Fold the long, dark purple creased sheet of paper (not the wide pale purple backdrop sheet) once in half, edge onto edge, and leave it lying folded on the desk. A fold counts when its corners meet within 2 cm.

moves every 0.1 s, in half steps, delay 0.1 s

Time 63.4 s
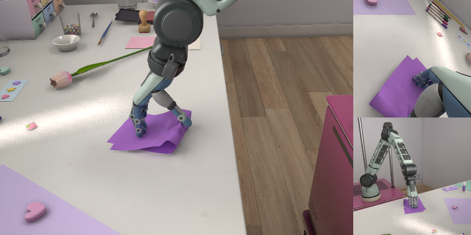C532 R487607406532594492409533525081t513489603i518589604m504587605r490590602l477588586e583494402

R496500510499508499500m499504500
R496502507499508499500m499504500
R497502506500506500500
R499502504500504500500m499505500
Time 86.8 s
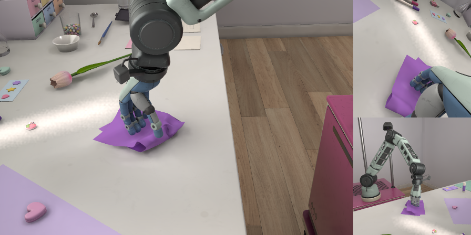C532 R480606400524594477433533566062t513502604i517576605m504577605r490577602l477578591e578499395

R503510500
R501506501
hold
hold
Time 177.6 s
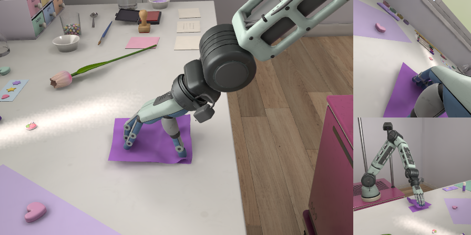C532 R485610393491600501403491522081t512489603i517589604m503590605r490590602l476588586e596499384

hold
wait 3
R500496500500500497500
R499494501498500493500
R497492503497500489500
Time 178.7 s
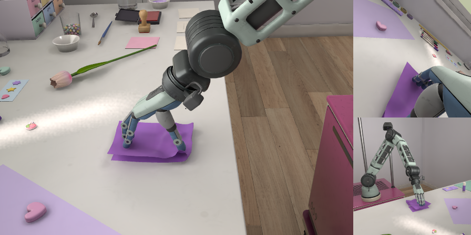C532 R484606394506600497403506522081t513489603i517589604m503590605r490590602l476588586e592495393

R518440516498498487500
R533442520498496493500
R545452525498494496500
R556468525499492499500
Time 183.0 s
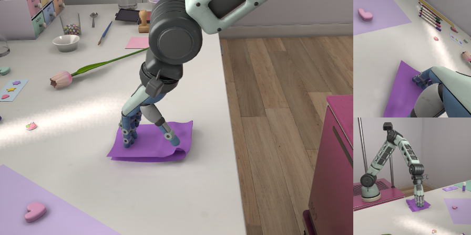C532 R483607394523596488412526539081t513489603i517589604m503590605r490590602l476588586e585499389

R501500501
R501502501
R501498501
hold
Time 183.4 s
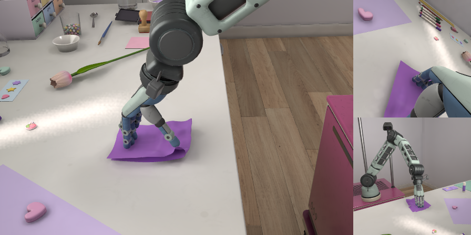C532 R483607394523597488412526539081t513489603i517589604m503590605r490590602l476588586e585500389

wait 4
Rm501500500
hold
R503500500
R507500498
R514500499499498501500
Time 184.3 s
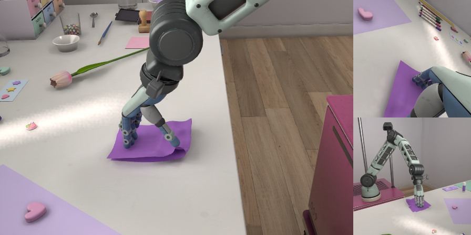C532 R483607394523597488412526539081t513489603i517589604m504590605r490590602l476588586e585499389

R523498502m500499500
R530498503500496500500
R541496503m499499500
R551494504500494500500
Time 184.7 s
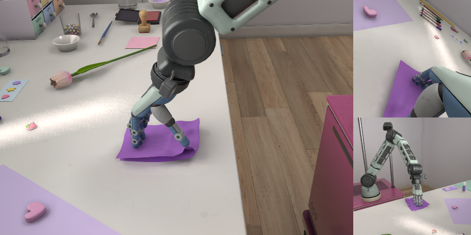C532 R489607394523597488411525537081t513489603i517589604m504589605r490590602l476588586e590496391

R553496505500494500500
R555498505500494500500
R555502502500494500500
R555502502500494500500
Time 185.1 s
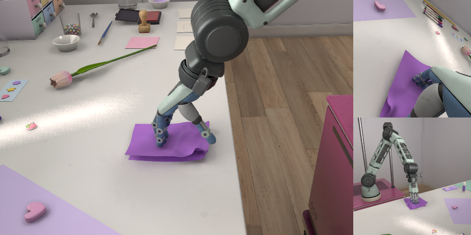C532 R501607395523597489409525533081t513489603i517589604m503589605r490590602l476588586e598491396

R554500504500494500500
R550500502
R541496503500496497500
R533494503
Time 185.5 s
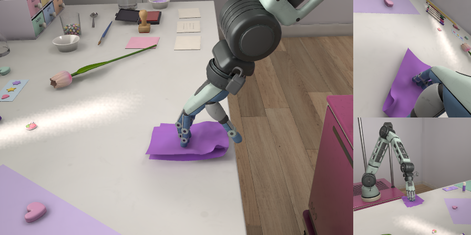C532 R512607395524597491408525529081t513489603i517589604m503590605r490590602l476588586e605488400

R524494503500498500500
R518496501
R510498501500498500500
hold
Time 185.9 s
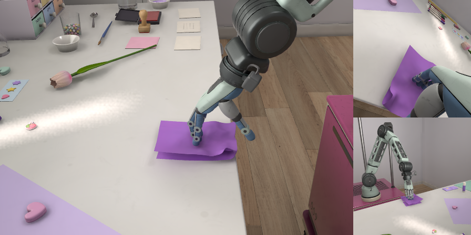C532 R515607396524597491407525528081t513489603i517589604m503589605r490590602l476588586e608487402

hold
R501496499500504500500
R500492497500510500500
R497486494500516500500
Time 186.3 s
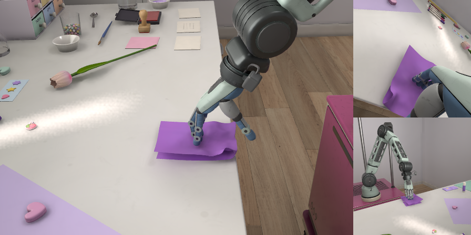C532 R515606395524597490408526531081t513489603i517589604m503589605r490590602l476588586e609487401

R491482495500518500500
R483482498500512500500
R476482502500506500500
R470488503
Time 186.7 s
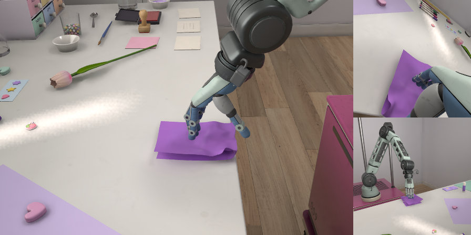C532 R511603395523597488412526540081t513489603i517589604m503589605r490590602l476588586e609489397

R467494500
R469500498
R474506495
R483512498
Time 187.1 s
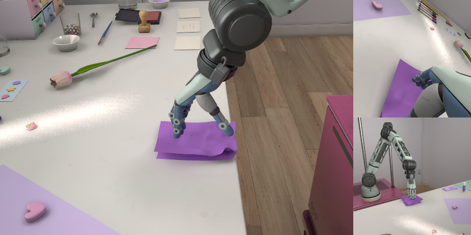C532 R504603394523597488412526540081t513489603i517589604m503589605r490590602l476588586e603491395

R493514499
R500510500
R501506501
R501502501
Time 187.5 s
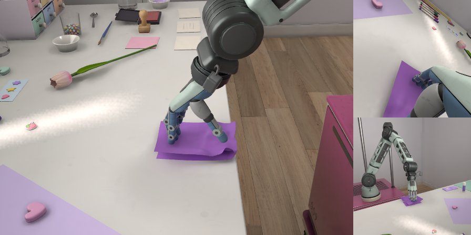C532 R503606394523597488412526540081t513489603i517589604m503589605r490590602l476588586e601492394

R501500501
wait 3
R501500501
R501502501
R501502499500498500500
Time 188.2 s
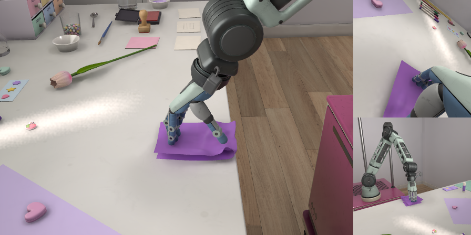C532 R503606394523597488412526540081t513489603i517589604m503589605r490590602l476588586e601492394

R501502499
R501500501500500500500
R501500501
R501502499
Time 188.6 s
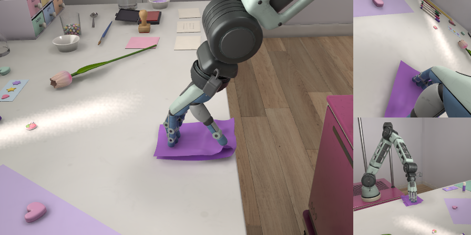C532 R503607394523597488412526539081t513489603i517589604m503589605r490590602l476588586e600492394

hold
R501498501
Rm501501500
R503498500
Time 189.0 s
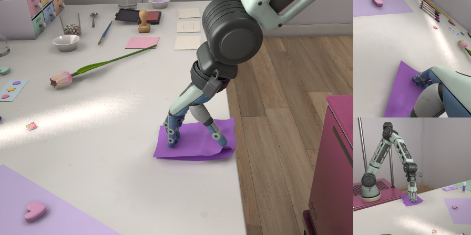C532 R503607394523597488412526539081t513489603i517589604m503589605r490590602l476588586e600492394

hold
hold
Rm500500501
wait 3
R503502500
hold
R506502500m500501500
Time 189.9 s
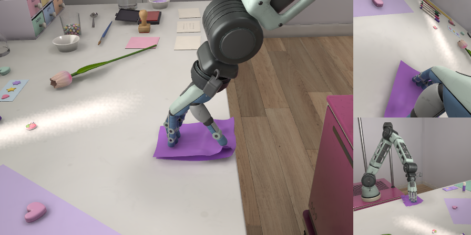C532 R503607394523597488412525539081t513489603i517589604m503590605r490590602l476588586e601492393

R510502501499498499500
R514502502499496499500
R520502502499494499500
R527502503500492497500m499498501
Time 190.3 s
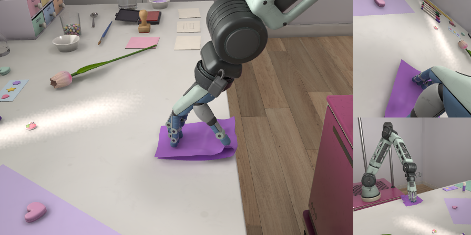C532 R506607394522597489410525537081t513489603i517589604m504592605r490590602l476588586e602491395

R531502504500492497500m499497501
R533502506499492499500m499496501
R533502506499492499500
R528502505500494497500m500496501
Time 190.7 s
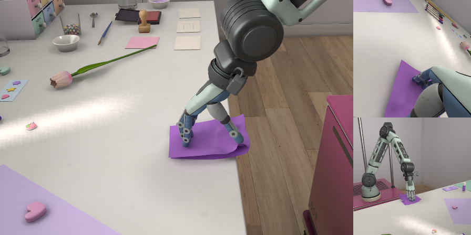C532 R512607395523597490408525531081t513489603i517589604m503591605r490590602l476588586e606488400

R523502502500494497500
R517502502m500497501
R513502501499498499500m500497501
hold
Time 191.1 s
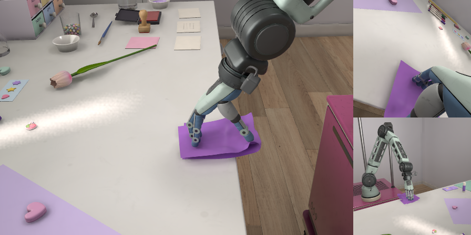C532 R515607395524597491407525528081t513489603i517589604m503590605r490590602l476588586e608487402

hold
R504502501
R504502501500500503500
R506504500502500507500
R506506500503500511500
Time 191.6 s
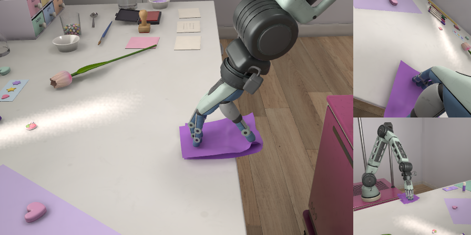C532 R515608396521597492407523528081t513489603i517589604m503588605r490590602l476588586e609487401

R507508501505500515500
R508510500505500518500
R507510498504500517500m500501500
R506510500505502515500
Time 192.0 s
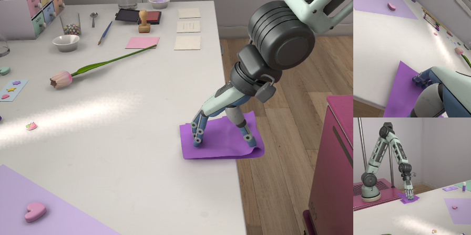C532 R516609395509599496405510528081t513489603i517589604m503588605r490590602l476588586e615490393

R506510500505502515500
R506510500504500517500
R504510501504500517500
R504510501505500515500m500501500
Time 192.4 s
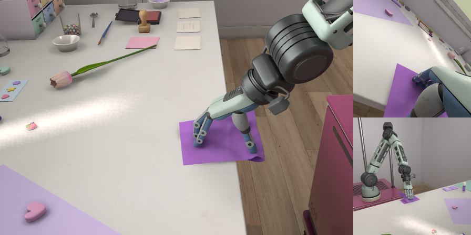C532 R516611395496600499404497529081t513489603i517589604m503588605r490590602l476588586e622495384

R503508500503500514500
R503506500503500511500m500501501
R503506500502500510500m500501501
R503506500500500508500
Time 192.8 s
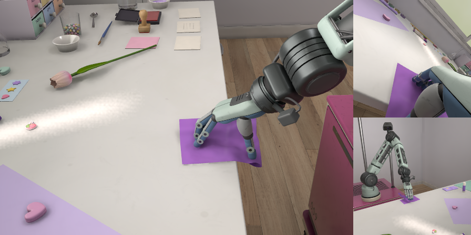C532 R516612395486599503405486528081t513489603i517589604m503590605r490590602l476588586e626501376

R503504503502500507500
hold
Rm500499500
hold
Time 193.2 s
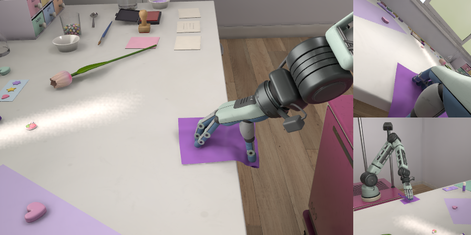C532 R516613395482598504406481528081t513489603i517589604m503591605r490590602l476588586e628503374

hold
R499502501500502503500m500498500
R497504500502502507500
R499506499502500510500
R500506500502500510500
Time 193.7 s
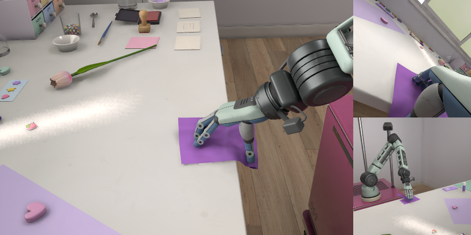C532 R516613395478597505407478528081t513489603i517589604m503590605r490590602l476588586e629506370

R501504501502500507500
R501504501502500504500
R501502501502500504500
R501502501
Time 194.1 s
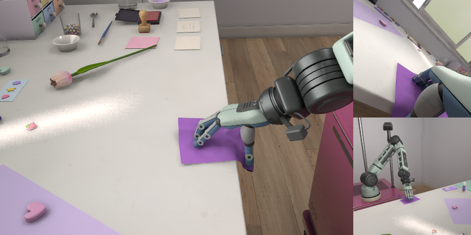C532 R516614395473596507408472528081t513489603i517589604m503590605r490590602l476588586e631510366

hold
hold
R500496503497500494500
R500492503494500486500m500498501
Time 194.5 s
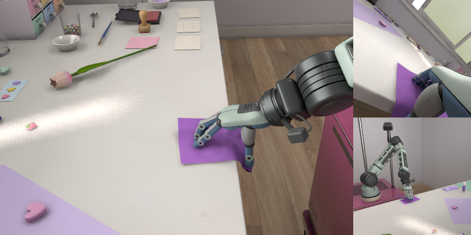C532 R516614395473596506408473528081t513489603i517589604m503590605r490590602l476588586e631509367

R499488501493500478500
R499486501493500472500
R497484503490500469500
R497484503490500469500
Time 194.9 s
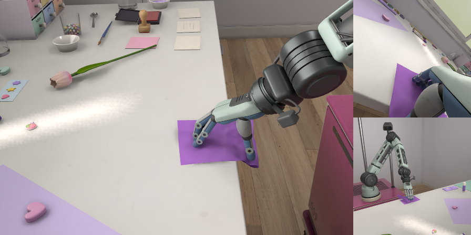C532 R516611395492600500405493529081t513489603i517589604m503590605r490590602l476588586e622497382

R496486504492500471500
R496488502493500472500
R493490502493500478500
R492494503494500483500
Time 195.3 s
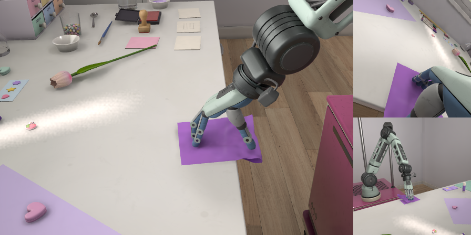C532 R515609395512599495405513529081t513489603i517589604m503589605r490590602l476588586e613489395

R490496502
R486498501
R476500500
R467500500m500501500
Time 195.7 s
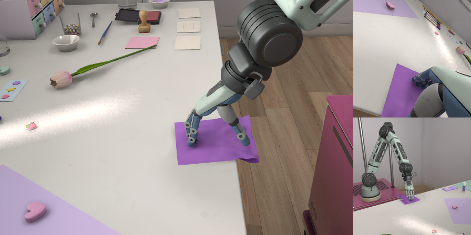C532 R511608396516599493406517529081t513489603i517589604m503587606r490590602l476588586e608489398

R459500500m500502500
R455500502m500503499
R452500502
R452500502m501503499
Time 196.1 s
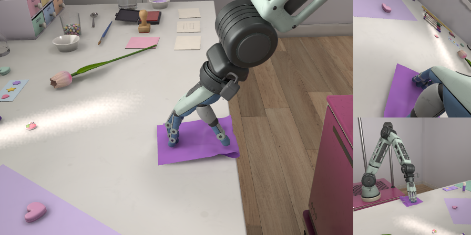C532 R501608396516599493406517529081t513489603i517589604m503589605r490590602l476588586e600491397

R455498502
R462498500
R467498500
R473498500m500500501
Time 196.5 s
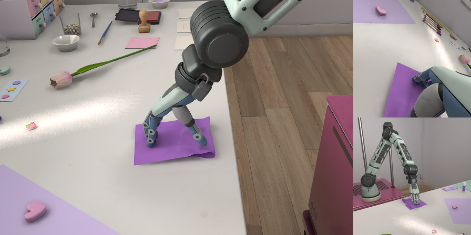C532 R492608396516599493406517529081t513489603i517589604m504590605r490590602l476588586e593493396

R482498502m499500501
R490498502
R494498500
hold
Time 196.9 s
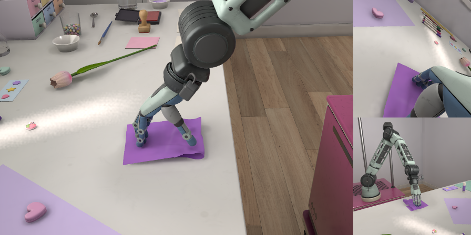C532 R489608396516599493406517529081t513489603i517589604m503589606r490590602l476588586e590494396

hold
hold
R504492501
R504482501m500500499
R504468504
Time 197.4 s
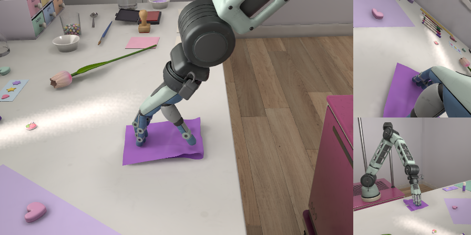C532 R489607396516599493406517529081t513489603i517589604m503590606r490590602l476588586e591493396

R507458507500498500500
R516448509500492500500
R525440512500486500500
R538446518500486500500m500500501
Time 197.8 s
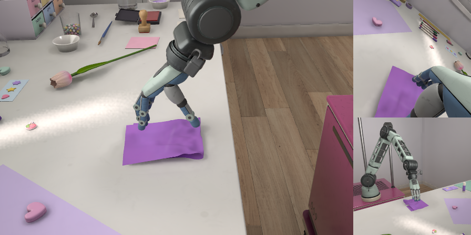C532 R492596398516599494404517523081t513489603i517589604m503590605r490590602l476588586e598488404

R549456521500488500500
R556470522500490500500
R562478524500490500500
R563488523500488500500
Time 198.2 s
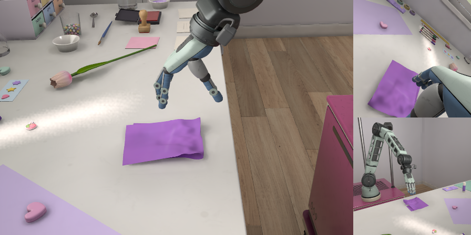C532 R504589403516599495403517515081t513489603i517589604m503590606r490590602l476588586e609481418

R563498520500488500500
R556502519500490500500
R546502515500492500500e521488560
R532502510e512494543
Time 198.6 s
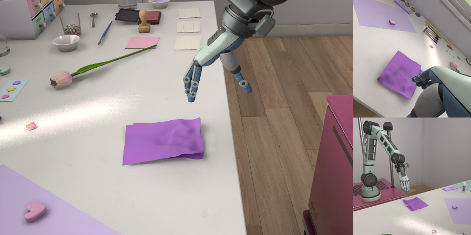C532 R516589407516599496402517507081t513489603i517589604m503590606r490590602l476588586e615477433

R523504505501498499500
R511502502501498499500
R504498501
hold
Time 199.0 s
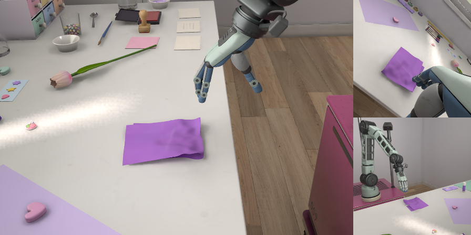C532 R519590407517598497402517506081t513489603i517589604m503590606r490590602l476588586e616477438

hold
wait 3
R501500499
hold
hold
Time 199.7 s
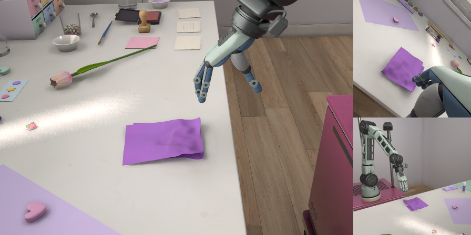C532 R519590407517598497402517506081t513489603i517589604m503590606r490590602l476588586e616477437

hold
R496496499500496500500
R489496498500492500500
R479498499499486499500
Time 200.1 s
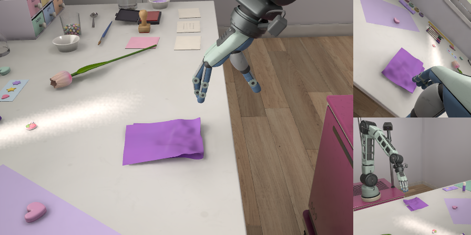C532 R517590407517598498402518503081t513489603i517589604m503590606r490590602l476588586e615477436

R470500500499480499500
R459500500501478499500
R450502498500476497500e460512452
R443502499500478497500
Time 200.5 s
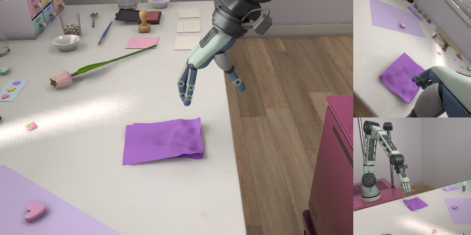C532 R508591407520598501403519487081t513489603i517589604m503590606r490590602l476588586e608479428

R445504501501484499500
R442508504501490499500
R445514504500496497500
R451520506
